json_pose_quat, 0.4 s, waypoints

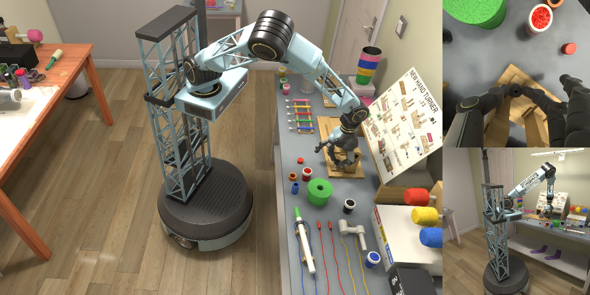R 703 13 77, 0 0 -100, -85 52 0, 22, tips 0 -24 175, 30 94 176, 0 21 178, -30 106 172. Base. Camera 743 -1064 1132, -35 62 -70, 88 47 -3
{"arm": {"position": [0.703, 0.013, 0.077], "rotation": [0.002, 0.490, -0.872, -0.001], "gripper": 0.022, "thumb": [0.000, -0.024, 0.175], "index": [0.030, 0.094, 0.176], "middle": [0.000, 0.021, 0.178], "ring": [-0.030, 0.106, 0.172]}, "base": [0.000, 0.000, 0.000]}

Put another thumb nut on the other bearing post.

{"arm": {"position": [0.703, 0.011, 0.071], "rotation": [0.005, 0.490, -0.872, -0.010], "gripper": 0.007, "thumb": [0.000, -0.012, 0.172], "middle": [0.000, 0.001, 0.170], "ring": [-0.030, 0.107, 0.171]}}
